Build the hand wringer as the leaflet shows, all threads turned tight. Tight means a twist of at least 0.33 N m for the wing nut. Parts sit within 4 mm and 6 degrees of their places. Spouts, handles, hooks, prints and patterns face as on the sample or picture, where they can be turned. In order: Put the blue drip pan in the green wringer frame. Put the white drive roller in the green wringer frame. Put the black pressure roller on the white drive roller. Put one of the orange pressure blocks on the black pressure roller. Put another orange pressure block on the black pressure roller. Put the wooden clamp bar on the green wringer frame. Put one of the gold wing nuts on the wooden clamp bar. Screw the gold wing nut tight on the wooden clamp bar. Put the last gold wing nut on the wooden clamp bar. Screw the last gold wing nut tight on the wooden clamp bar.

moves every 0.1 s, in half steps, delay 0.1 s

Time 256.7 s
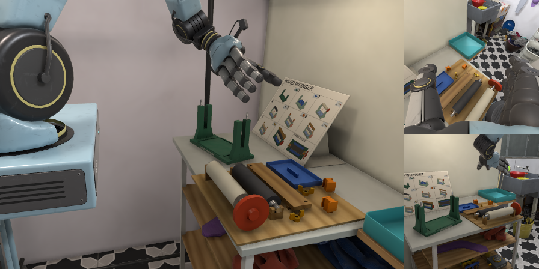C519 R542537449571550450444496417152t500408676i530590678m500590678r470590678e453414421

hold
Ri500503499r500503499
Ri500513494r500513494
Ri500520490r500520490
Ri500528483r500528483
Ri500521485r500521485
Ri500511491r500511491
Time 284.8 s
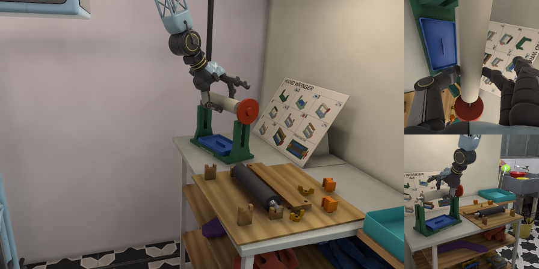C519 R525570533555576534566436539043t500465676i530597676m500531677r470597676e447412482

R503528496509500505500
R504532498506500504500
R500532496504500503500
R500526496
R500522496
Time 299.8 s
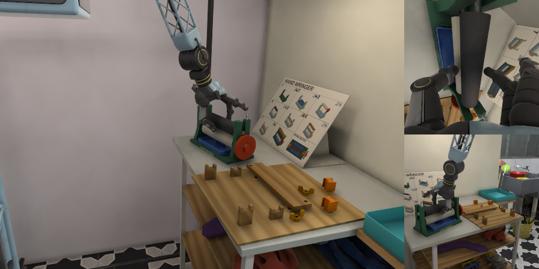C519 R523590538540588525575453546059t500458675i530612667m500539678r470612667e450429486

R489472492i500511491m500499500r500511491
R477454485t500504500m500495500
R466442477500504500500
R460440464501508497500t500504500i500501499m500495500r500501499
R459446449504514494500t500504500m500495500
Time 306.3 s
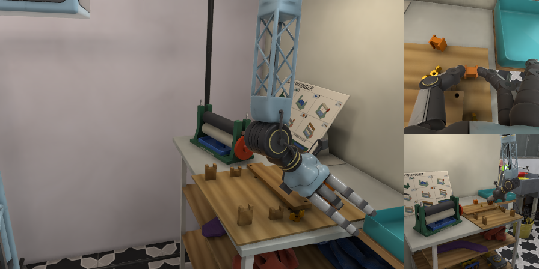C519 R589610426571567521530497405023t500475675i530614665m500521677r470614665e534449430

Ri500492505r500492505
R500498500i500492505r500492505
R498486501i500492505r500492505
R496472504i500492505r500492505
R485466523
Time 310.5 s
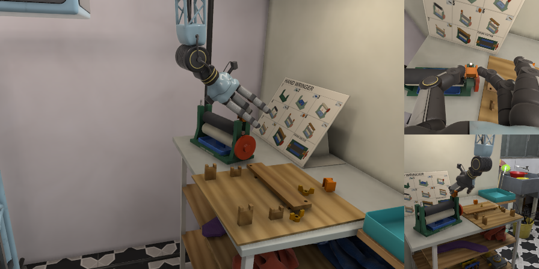C519 R539573511566567535550497413023t500475675i530599675m500521677r470599675e482413470

R500526500
R500532500e499532512
R499528498
R500520500
R502512499
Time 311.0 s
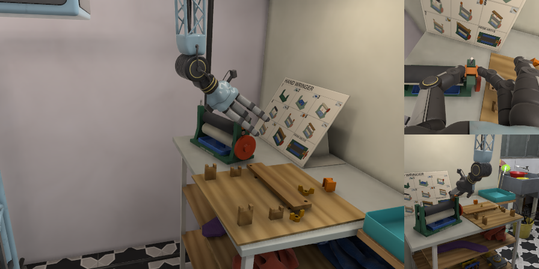C519 R539580511566567535550497413023t500475675i530599675m500521677r470599675e483419472

R502508499
hold
hold
hold
R499500498
hold
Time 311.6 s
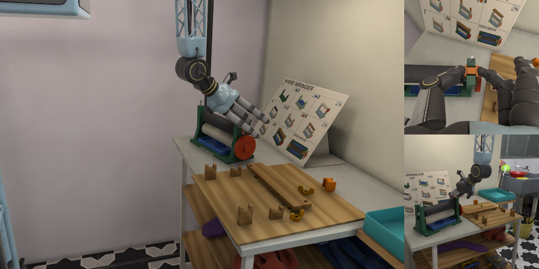C519 R539581511566567535550497413023t500475675i530599675m500521677r470599675e483420472

hold
R499502498
hold
hold
Rt500516494m500475490
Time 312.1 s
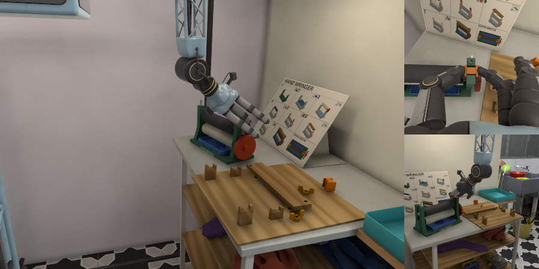C519 R539581510566567536550497413022t500475675i530599675m500521677r470599675e483420472

Rt500499500m500499500
Rm500501500
hold
Rt500500499
Rt500499500m500500499
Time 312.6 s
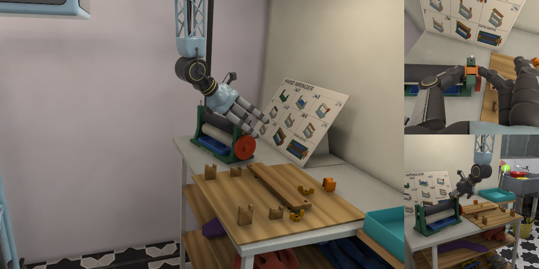C519 R539581510566567535550497413028t500472675i530599675m500523678r470599675e483420472

Rt500495500i500502499m500504500r500502499
Rt500493500i500513492m500508500r500513492
Rt500493501i500519488r500519488
Rt500494501i500518487m500504500r500518487
R500492500i500512491m500501500r500512491
R500478500t500497501i500508493r500508493
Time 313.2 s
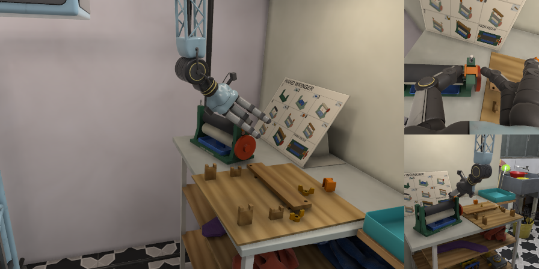C519 R539581510565567535550497413042t500465676i530619662m500530678r470619662e483420472

R502456499499502498500m500501500
R504434498499504498500t500501500i500502498r500502498
R511428490498506496500i500505496r500505496
R528438475497510495500e479450490
R548468456496516493500t500502500i500503497r500503497
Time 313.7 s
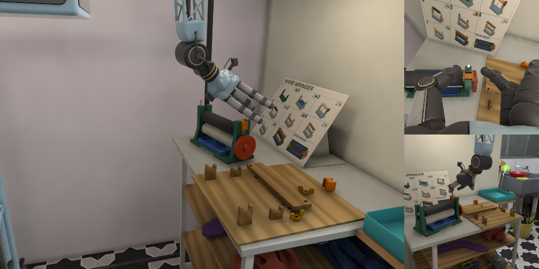C519 R542566508569565532546495411043t500465676i530624657m500531678r470624658e480407469

R566500443496520491500
R575532436494524492500
R578548432496526496500
R576554433497526499500e537558502
R576556433499524503500e544554494
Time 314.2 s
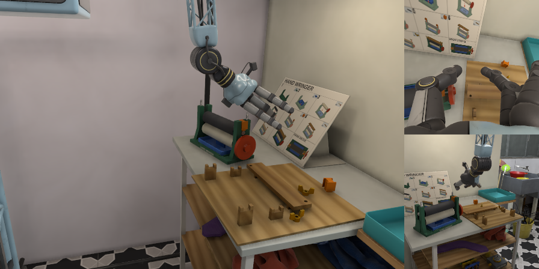C519 R560573492576563515527490404042t500466676i530625657m500531678r470625657e486416469

R575558434500522509500e556546481
R576556433502522513500e565538470
R578552432504520516500e570532461
R578550432503518519500
R579548430502516521500
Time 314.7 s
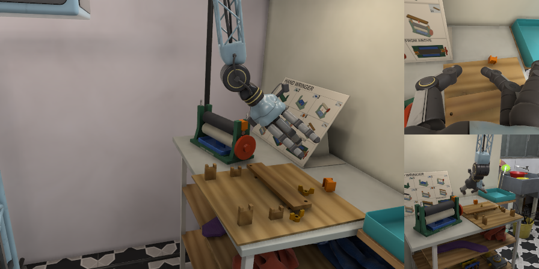C519 R580588474570571502509493401042t500466676i530625657m500531678r470625657e502427462

R581544429503516523500
R576538433504512522500
R567532442504508518500
R551522455502506513500
R532512471501504506500
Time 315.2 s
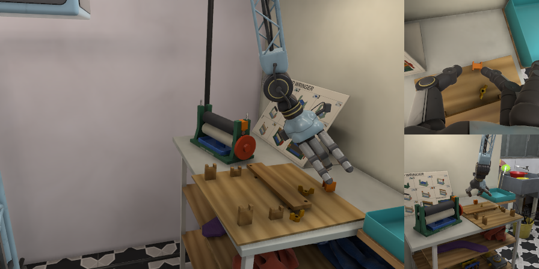C519 R598597458557582497500497400042t500466676i530625657m500531678r470625657e517433449

R516506483
R509504491
R506502495
R504502498
R502500499
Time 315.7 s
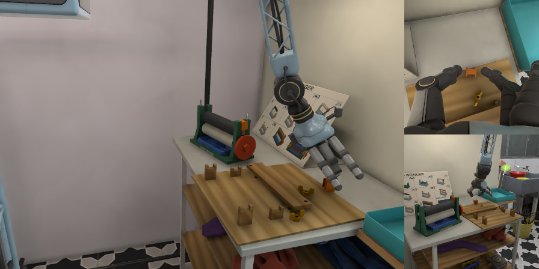C519 R601599456556583497499497400042t500466676i530625657m500531678r470625657e519434447

R501500497501500502500
R499498498
hold
hold
hold
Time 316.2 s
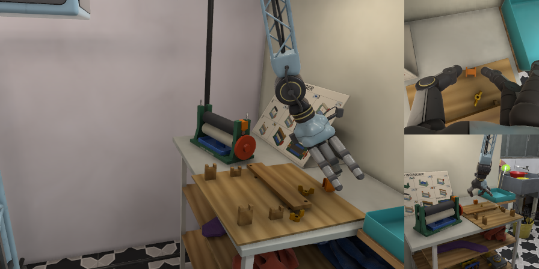C519 R601599455556583497499497400042t500466676i530625657m500531678r470625657e520434446

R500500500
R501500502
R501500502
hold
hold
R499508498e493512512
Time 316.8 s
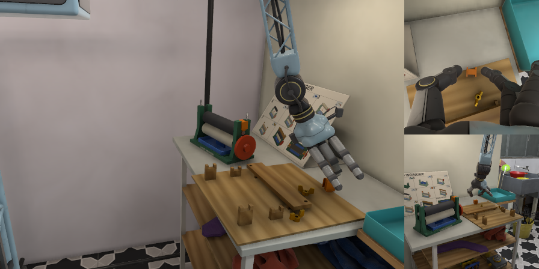C519 R601599456556583497499497400042t500466676i530625657m500531678r470625657e519434447

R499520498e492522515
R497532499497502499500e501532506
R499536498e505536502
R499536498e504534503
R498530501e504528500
